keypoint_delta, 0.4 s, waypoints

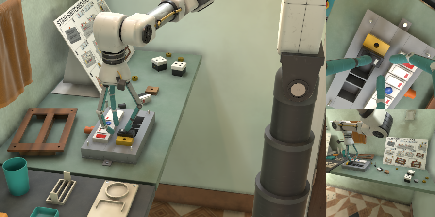R -130 709 1151, 1 100 0, -98 1 22, 36, tips 0 -24 199, 21 12 199, -21 12 200. Base. Camera 779, 0 49 87, 100 1 0

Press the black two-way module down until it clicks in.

R501519500494500502503500500t500499502i500500500m500500500 B500500500
